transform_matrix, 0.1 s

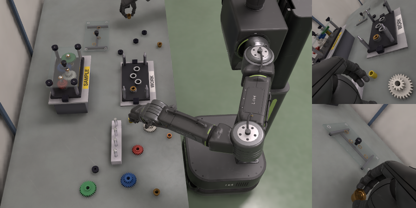R 513 -387 59, 0 0 -100, 99 13 0, 17, tips 12 24 105, 20 54 106, 5 54 105, -8 33 53, -18 33 48. L 466 274 90, 0 0 -100, -59 80 -1, 34, tips 12 -16 105, 20 -63 106, 5 -63 106, -9 -34 55, -18 -33 50. Base. Camera 457 1000 1173, -3 -60 -80, -100 5 0
right matrix: -0.128 0.992 0.000 0.513 0.992 0.128 0.002 -0.387 0.002 0.001 -1.000 0.059; gripper: 0.017; thumb: 0.012 0.024 0.105; index: 0.020 0.054 0.106; middle: 0.005 0.054 0.105; ring: -0.008 0.033 0.053; little: -0.018 0.033 0.048
left matrix: -0.805 -0.594 0.004 0.466 -0.594 0.805 -0.004 0.274 -0.001 -0.005 -1.000 0.090; gripper: 0.034; thumb: 0.012 -0.016 0.105; index: 0.020 -0.063 0.106; middle: 0.005 -0.063 0.106; ring: -0.009 -0.034 0.055; little: -0.018 -0.033 0.050
base: 0.000 0.000 0.000

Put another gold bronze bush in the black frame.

right matrix: -0.172 0.985 -0.001 0.508 0.985 0.172 0.003 -0.334 0.003 -0.001 -1.000 0.096; gripper: 0.002; thumb: 0.014 0.035 0.102; index: 0.019 0.047 0.104; middle: 0.005 0.049 0.103; ring: -0.008 0.033 0.051; little: -0.017 0.033 0.046
left matrix: -0.663 -0.748 0.003 0.456 -0.748 0.663 0.001 0.334 -0.003 -0.002 -1.000 0.090; gripper: 0.035; ring: -0.009 -0.034 0.056
